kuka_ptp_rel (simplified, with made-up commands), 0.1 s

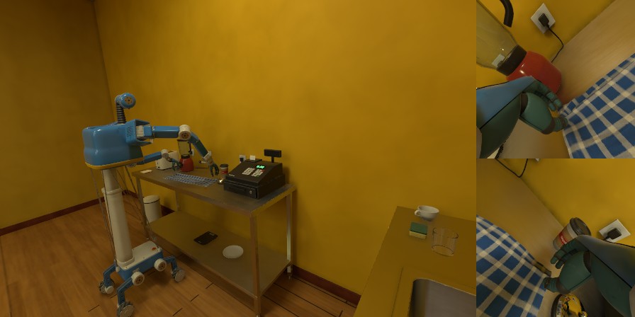R joints 78 54 -130 67 55 0 72, 665 -365 53, 0 0 -100, 99 16 0, 32, tips 15 23 124, 21 70 125, 4 70 125. L joints 17 18 -26 96 -1 -74 43, 577 143 53, 0 0 -100, -99 -15 0, 26, tips 15 -26 124, 21 -67 125, 4 -67 125. Torso joints 828. Base. Camera -688 -1903 656, 72 65 -22, 66 -75 -6

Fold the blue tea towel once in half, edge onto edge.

R: PTP_REL {A1 -0.31, A2 0.00, A3 0.33, A4 -0.11, A5 -0.12, A6 -0.08, A7 -0.12}
R: GRIP(32.0)
L: PTP_REL {A1 0.02, A2 -0.04, A3 -0.02, A4 -0.24, A5 -0.03, A6 0.21, A7 0.02}
L: GRIP(25.9)
